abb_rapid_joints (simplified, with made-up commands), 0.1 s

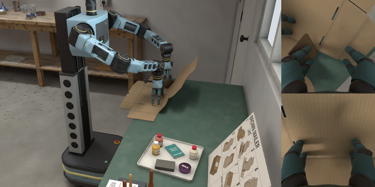R joints 66 14 -94 74 67 -73 -25, 481 -24 775, 5 0 -100, 0 100 0, 112, tips 18 -67 131, 19 67 131, -19 66 131, -19 -66 131. L joints 60 39 -77 89 67 -84 -14, 490 175 825, 0 0 -100, -46 89 0, 80, tips 19 49 131, 19 -48 131, -19 -47 131, -19 48 131. Torso joints 711. Base. Camera 768 -1582 1619, -22 86 -46, 97 25 1
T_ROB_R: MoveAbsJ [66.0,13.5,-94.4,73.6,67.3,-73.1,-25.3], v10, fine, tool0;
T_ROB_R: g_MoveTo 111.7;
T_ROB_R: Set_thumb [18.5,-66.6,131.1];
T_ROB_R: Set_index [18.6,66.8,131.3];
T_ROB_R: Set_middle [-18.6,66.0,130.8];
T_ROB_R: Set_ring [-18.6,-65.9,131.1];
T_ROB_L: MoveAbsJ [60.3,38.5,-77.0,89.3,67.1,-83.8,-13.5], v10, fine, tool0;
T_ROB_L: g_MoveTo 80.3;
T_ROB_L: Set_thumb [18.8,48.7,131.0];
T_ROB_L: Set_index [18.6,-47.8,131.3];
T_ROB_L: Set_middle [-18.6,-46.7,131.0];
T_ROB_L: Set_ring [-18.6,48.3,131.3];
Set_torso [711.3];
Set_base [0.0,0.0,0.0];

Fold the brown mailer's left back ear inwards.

T_ROB_R: MoveAbsJ [65.4,13.2,-95.0,73.1,66.4,-72.1,-25.0], v40, fine, tool0;
T_ROB_R: g_MoveTo 102.2;
T_ROB_R: Set_thumb [18.5,-60.6,133.2];
T_ROB_R: Set_index [18.6,62.7,132.3];
T_ROB_R: Set_middle [-18.6,65.4,131.0];
T_ROB_R: Set_ring [-18.6,-64.5,131.7];
T_ROB_L: MoveAbsJ [60.8,35.9,-77.2,86.6,67.0,-83.9,-15.5], v150, fine, tool0;
T_ROB_L: g_MoveTo 81.3;
T_ROB_L: Set_thumb [18.8,48.1,130.8];
T_ROB_L: Set_index [18.6,-48.3,131.4];
T_ROB_L: Set_middle [-18.6,-48.2,130.7];
T_ROB_L: Set_ring [-18.6,49.0,131.2];
